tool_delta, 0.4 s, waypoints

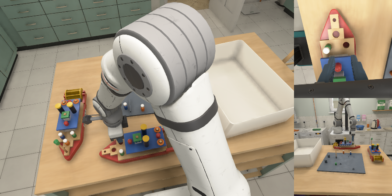R -141 672 330, 0 100 0, -20 0 98, 32. Base. Camera 796, -4 79 61, 100 5 0

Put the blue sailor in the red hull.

R470658524500500500501 B500500500
